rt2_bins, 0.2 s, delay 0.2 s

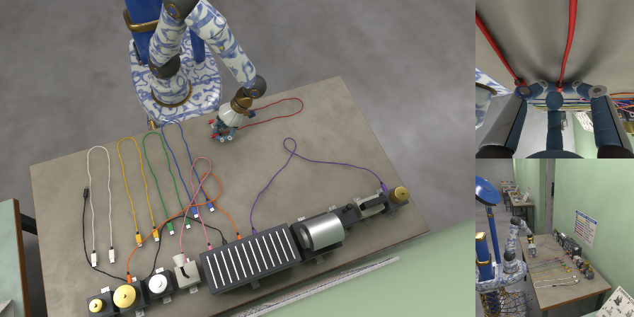R 315 99 12, 2 -55 -84, 87 -39 28, 13, tips 0 -5 143, 11 16 142, 18 -10 95. Base. Camera 866 -42 1086, -37 16 -92, 34 94 2

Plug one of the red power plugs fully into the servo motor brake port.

0 128 134 138 128 128 128 254 128 128 128 128 128 128 128 128 128 128 128 128
